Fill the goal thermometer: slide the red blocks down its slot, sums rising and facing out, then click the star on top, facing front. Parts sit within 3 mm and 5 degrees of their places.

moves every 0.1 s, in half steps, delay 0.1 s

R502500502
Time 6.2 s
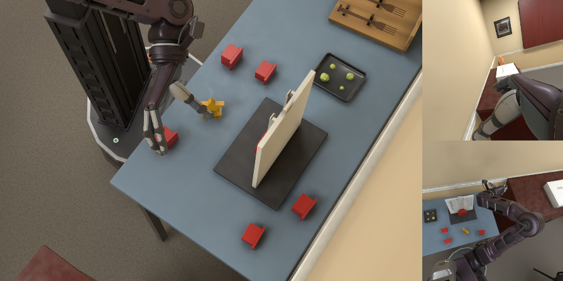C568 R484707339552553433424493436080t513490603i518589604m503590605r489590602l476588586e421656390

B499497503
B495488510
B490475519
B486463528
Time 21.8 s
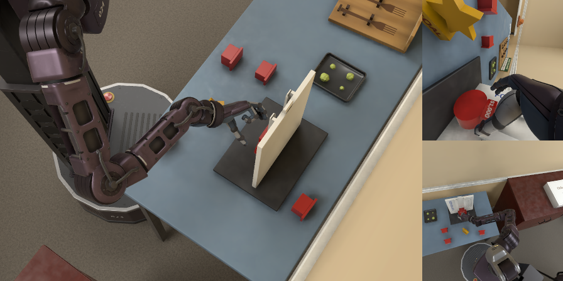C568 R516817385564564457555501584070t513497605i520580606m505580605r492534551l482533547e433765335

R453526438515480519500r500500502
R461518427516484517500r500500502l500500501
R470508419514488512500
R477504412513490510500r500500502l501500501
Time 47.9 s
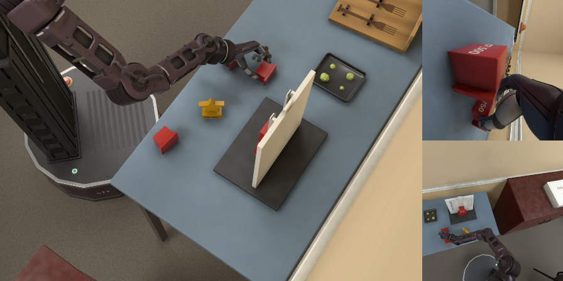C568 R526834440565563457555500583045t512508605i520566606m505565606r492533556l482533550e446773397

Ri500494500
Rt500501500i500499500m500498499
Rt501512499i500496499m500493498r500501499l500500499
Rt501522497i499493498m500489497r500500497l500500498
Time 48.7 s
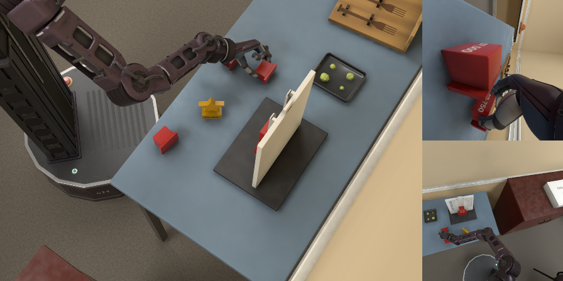C568 R527830440565563457555500583040t513509604i520563605m505562605r492533552l483533547e447771394

R497416479r500500498l500500498
R496410459502500502500
R497410443i499487497r500500498l500500498
R496410433500500502500
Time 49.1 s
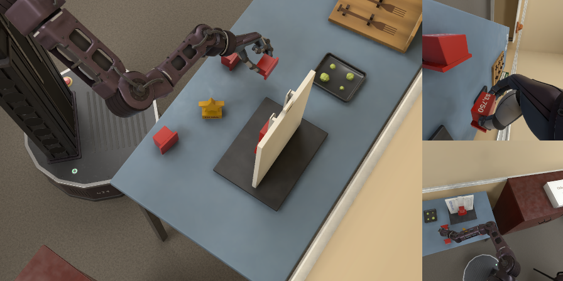C568 R526815434564564457555500583040t513509605i520562606m505562605r492533551l482533546e448764386

R494410432500500502500
R492410432r499501498l500501499
R488410433
R486410435
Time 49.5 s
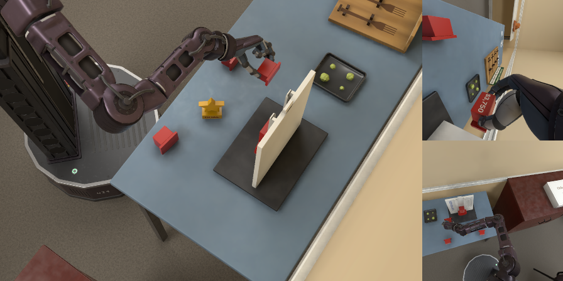C568 R525795418564564457555501583040t513509605i520562606m505562605r492534548l482534544e444747368

R483412437
R481412436500502500500r500501499l500501499
R477412436
R473410439498502500500
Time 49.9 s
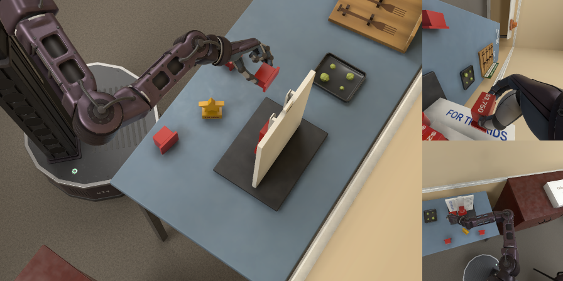C568 R522779407563564457556500583040t513509605i520562606m505562605r491535547l482535543e438737360

R471412441498502498500
R474416443498504498500
R480426444
R499446451500502498500
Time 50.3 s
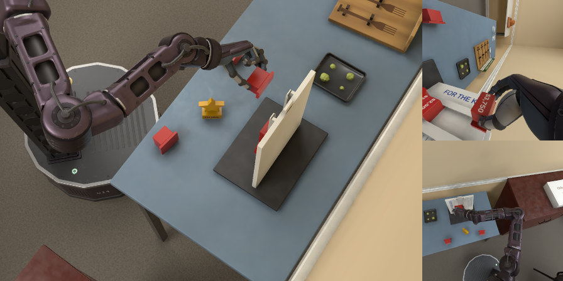C568 R517762394563563455557500582040t513509605i520562606m505562605r492535547l482535543e428726352

R519468458
R534486465
R536496473
R524498486
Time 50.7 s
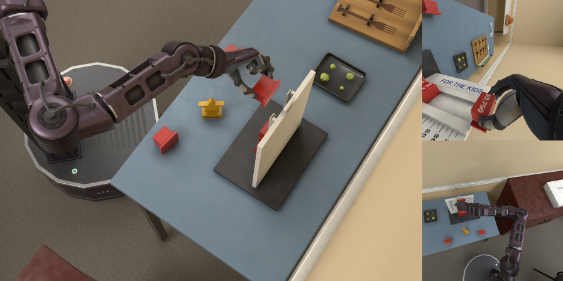C568 R521756386563563456558500582040t513509605i520562606m505562605r492535547l482535543e424722350

hold
hold
hold
hold
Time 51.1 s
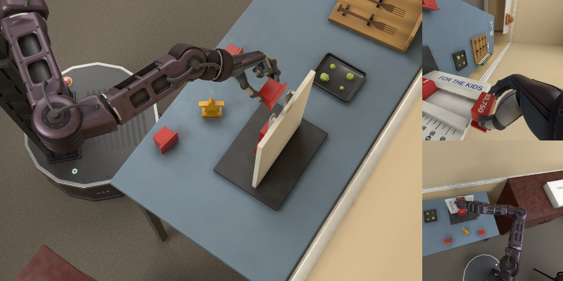C568 R523756385564563455558500582040t513509605i520562606m505562605r492535547l482535543e426722351

R500500502
hold
R500500502
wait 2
R510502498498500500500t500526495r500501500
R519504493496498499500
R519506495
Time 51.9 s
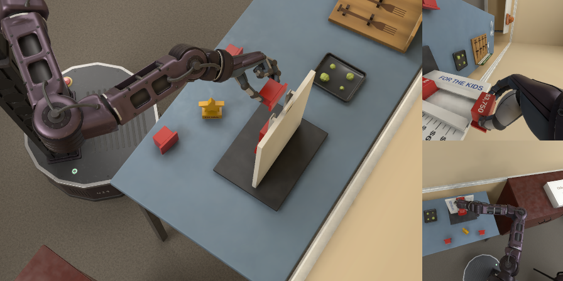C568 R524757384564563455558500582040t512509604i520562606m505562605r492535547l482535543e427723351

R510508498
R502512498
R498518502
R498524502
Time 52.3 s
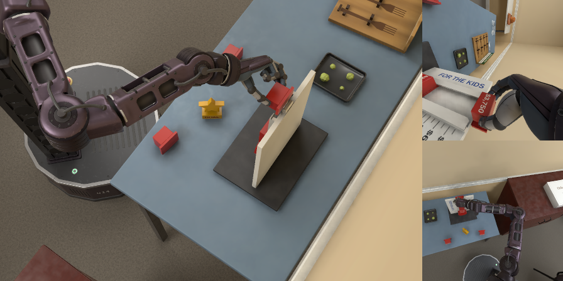C568 R526759383564562455557501582040t512509604i520562606m505562605r492536547l482535543e428724352

R500532502
R500548502
R500562502
R500576502e511520508
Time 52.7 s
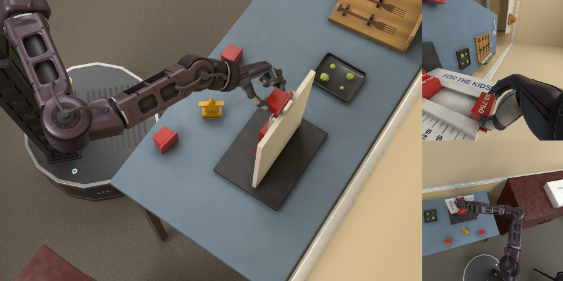C568 R526767383564562455557501582040t512509604i520562605m505562605r492536547l482535543e429727352

R500580502e509522507
R497582504
R498582502
R500578502
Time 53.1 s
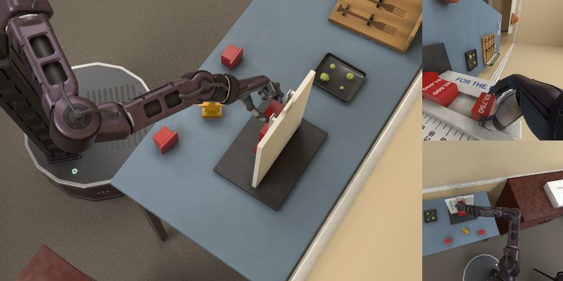C568 R526783383564562455557501582040t512509604i520562605m505562605r492536547l482535543e431733354

R500568502t503526495i498488497
R497550504
R498532502
R498514502
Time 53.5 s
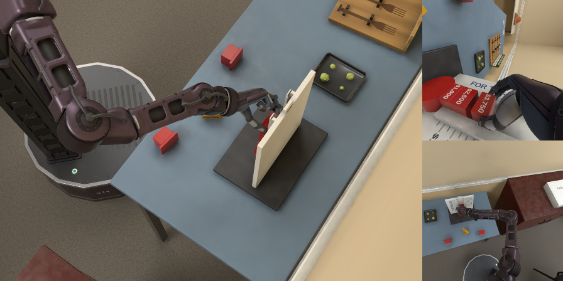C568 R526796383564562455557501582040t513509605i519562605m505562605r492536547l482535543e432739357

hold
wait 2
Rt501513499i500494499m500493498
R497500504t501500500i501500500m500499500
Rt500498500i500502500m500502500
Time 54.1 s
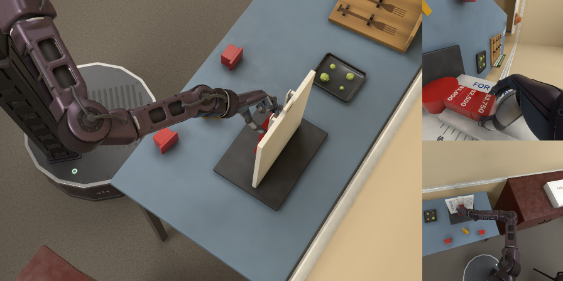C568 R526797383564562455557501582042t512508605i519562605m505562606r492536547l482535543e432739357

R493500505t500497500i500504500m500504500
R477500517t501492500i499513500m500514500r500500501l500500501
R459500528t501487500i500517500m500518500r500497503l500498504
R440506533498502500500t500493500m500514500r500498505l500499503
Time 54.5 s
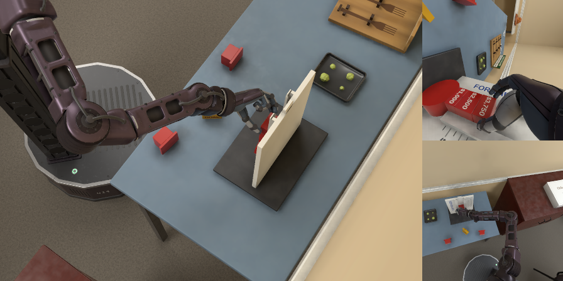C568 R523797385564562455557501582057t513502605i519571606m505571606r492536548l482535543e431740356

R428514532498504500500m500506499r500499503l501498504
R415528524498506500500t500502500i501501500r500500502l500500502
R405540514496508499500r500500502
R398546507496508497500t500501500l500500501
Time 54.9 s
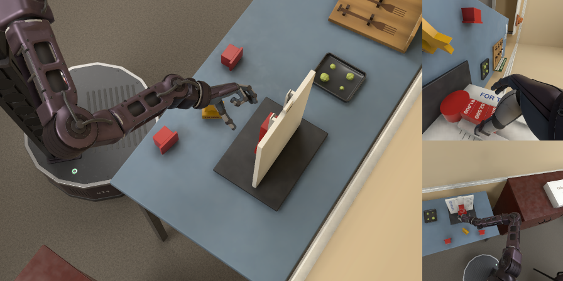C568 R508801390563561452559502580071t513497605i520581606m505581605r492534552l482534548e425740354

R398546505496508497500r500500502l500500501
R396546504498508498500r500500502e473500492
R394544502498508498500l501500501
R395542500500508498500r500500502l501499502
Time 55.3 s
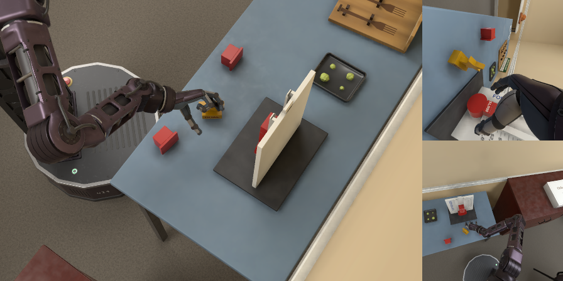C568 R488810390561559448564502577070t513498605i520580606m505581605r492534554l481534549e418740352

R395542500500508498500r500500501l501500501
R399540499502506498500l500500501
R405536500502506500500
R425530501502506500500
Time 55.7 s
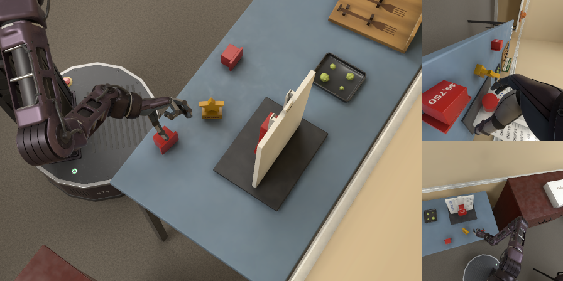C568 R464819389559559445568500574070t513498605i520580606m505581605r492534556l482533550e411743351

R449522502
R476512500
hold
R500500502
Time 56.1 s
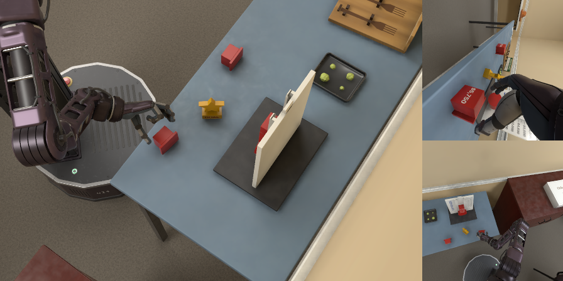C568 R457822389558559445569500572070t513498605i520580606m505581605r492534556l482533550e409745351

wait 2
R502514502t500504500i500496500m501495500
R501530504
R501538504t500504500i500496500m500495501
R502534502t500503500i500496500m500495501
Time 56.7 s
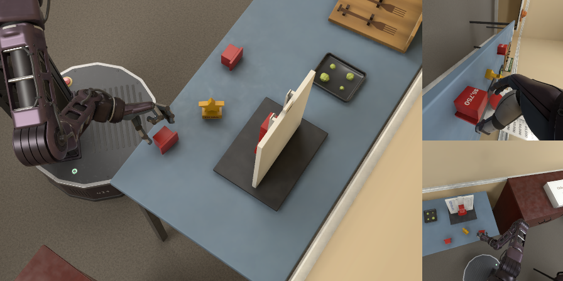C568 R457826390558559445569500572062t513501605i520577606m506576605r492534556l482533550e408749353

R502530502t500503500i500496500m500495500
R500526502t500503500i500496500m500495500
R500518502t500503500i500496500m500495500
Rt500503500i500496500m500495500
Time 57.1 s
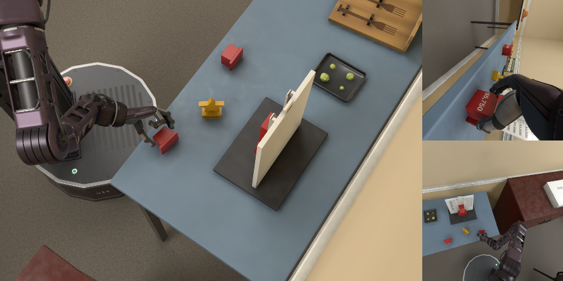C568 R458832390558559445569500572054t513505605i520572606m505571606r492534556l482533550e407753355

Rt500503500i500496500m500494500
Rt500503500i500496500m500494500
Rt500504500i500495500m500494500
Rt500499500i500495500m500499500
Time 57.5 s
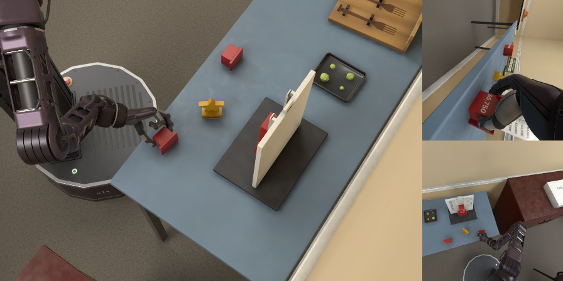C568 R458833390558559445569500572045t513508605i520567606m505564606r492534556l482533550e407753355

Ri500495500
Ri500494500m500500499
Ri500499500m500498500
Rt500510499i499496499m500494498r500500499l500500499
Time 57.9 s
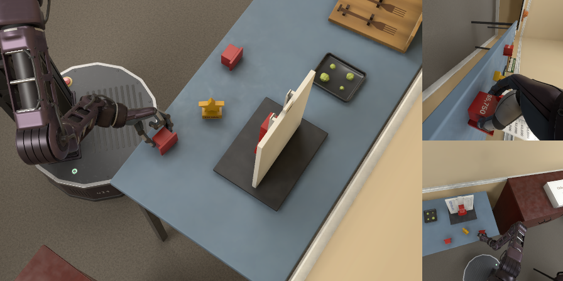C568 R458833390558559445569500572044t513506605i520563606m505564606r492534556l482533550e407753355

Rt501521498i499492498m500490497r500500497l500500498
R500496502t501527496i499489497m499489496l501500498
R500474502t501525496l501500498
R502450502t502526495i499487497m499487496r500500498l501500498
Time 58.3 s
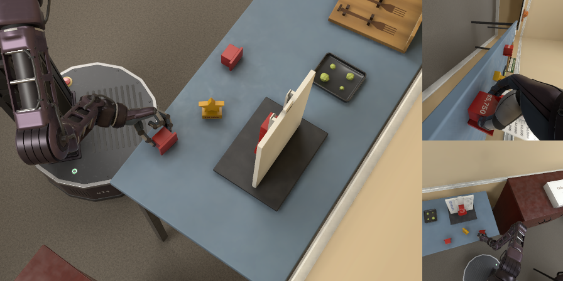C568 R458831390558560445569500572040t513508605i520562605m505562605r492533553l482533548e408752354

R512432504498500502500r500500498
R526426504r500500498l500500498
R551424508498498502500
R573426509497498504500t501526495r500500498l500500498
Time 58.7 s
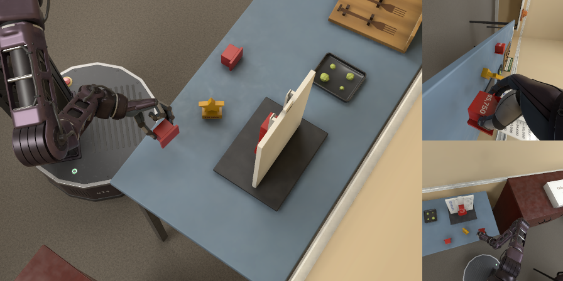C568 R462817390558560444569501573040t513509605i520562605m505562605r492533551l482533546e411742351

R589426512495498503500
R591426512495496503500
R588422509r500501498l500501498
R582418506498494500500
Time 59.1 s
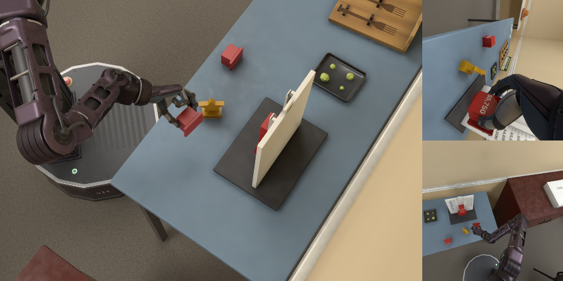C568 R480802392557560444567505574040t513509605i520562605m505562605r492533549l482534544e416735350

R578416506
R576412506500494498500
R572410505500494498500t500526495r499501500l500501500
R571406501500494498500
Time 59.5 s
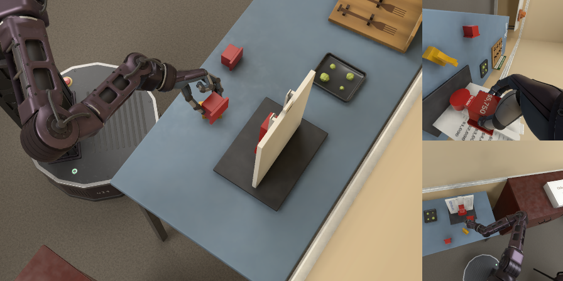C568 R496785393560559446564505576040t513509605i520562605m505562605r492534548l482535543e419729349

R565404498502492498500
R559404497505492497500
R558400493505492497500m500487496r500501499
R556408488505492497500
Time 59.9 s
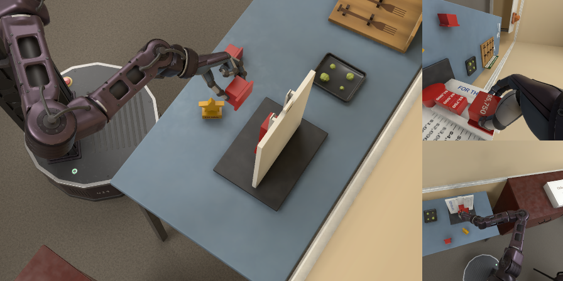C568 R508766392563560450560502580040t512509605i520562605m505562605r491535547l482535543e421724349

R556428480503494496500
R555456474
R551478471500498498500
R542492474
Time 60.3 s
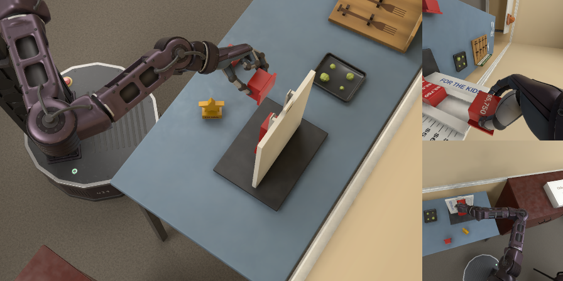C568 R520755387566559453558500582040t512509605i520562605m506562605r491536547l482535543e424726350

R525498484
hold
hold
R497500504
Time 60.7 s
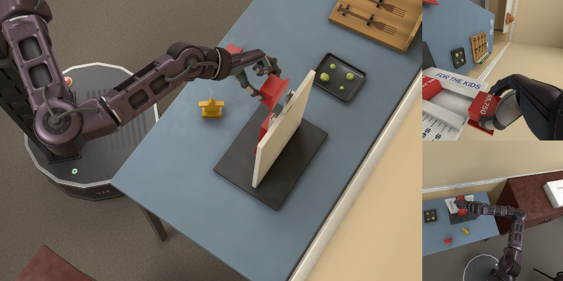C568 R523755385566559454558500582040t512509605i520562605m506562605r491536547l482535543e425727351

Rt502526495i498487497
hold
R500500502
R509502497500502500500
R517506495498504498500
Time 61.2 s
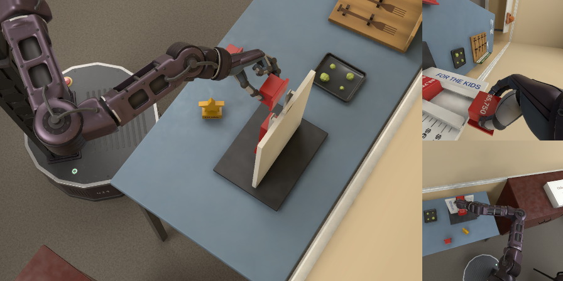C568 R523755384566559454558500582040t512509605i520562605m505562605r491536547l482535543e426727351

R517506495
R511506496
R502510498
R498518502
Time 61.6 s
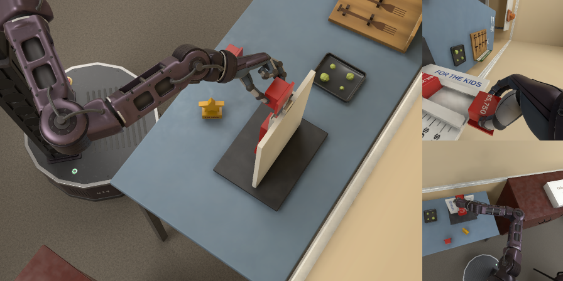C568 R526756383566558452559500581040t512509605i520562605m505562605r491536547l482535543e427729352

R497526504
R500532502e500502500
R500546502
R500562502
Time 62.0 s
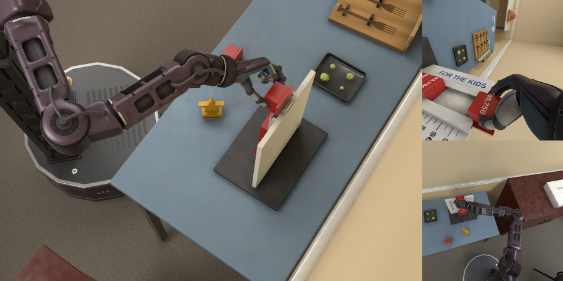C568 R526762383566558452559500581040t512509605i520562605m505562605r491536547l482535543e427730352

R498578502
R498582502
R500576502
R499568504
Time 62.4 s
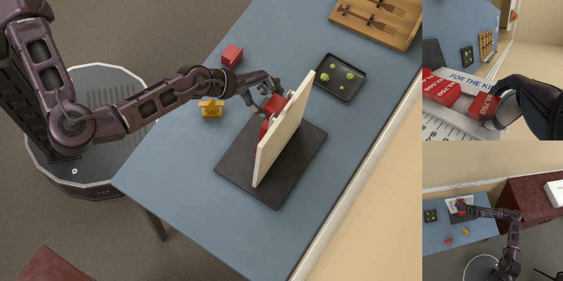C568 R526776383566558452559500581040t512509605i520562605m505562605r491536547l482535543e427736353

R497550504
R498532502
R498514502
hold
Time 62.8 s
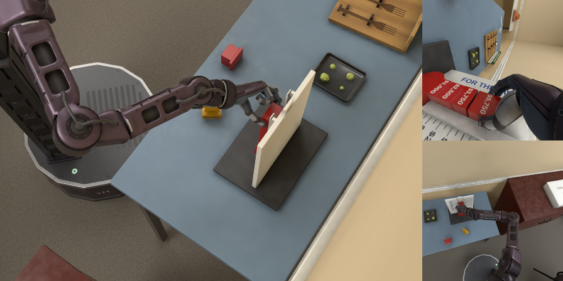C568 R526787383566558452559500581040t512509605i520562605m505562605r491536547l482535543e428742356

Rt503526495
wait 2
Rt501513499i499493499m500493499
R497500504t499500500i500499500m500499500
Rt500498500i500502500m500502500
R493500505t500496500i500504500m500504500
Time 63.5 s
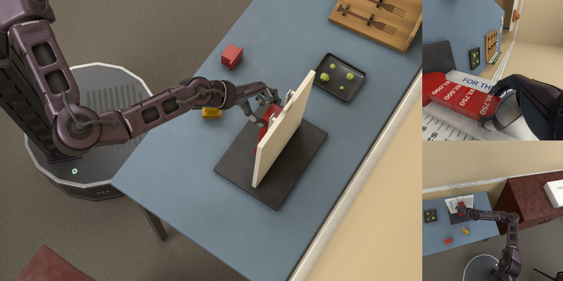C568 R526787383566558452559500581044t512506605i520563605m505563606r491536547l482535543e428742356

R477500517t501492500i500513500m500513500r500500501l500500501
R461498530t501487500i500517500m500518500r500497503l500498504
R455502544500500498500t500493500m500514500r500498505l500499503
R458512552t500499500r500499503l501498504
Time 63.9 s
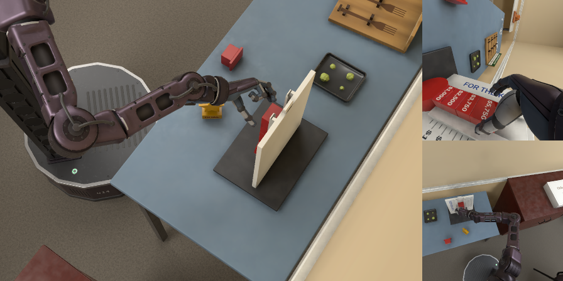C568 R521787387566558452559500581069t513496605i520577606m505577606r491534549l481534545e426742355

R471530570500498498500t500503500m500501500r500500502l501499503
R483544586r500500502
R491554598502498498500
R491554600r500500502l500500502
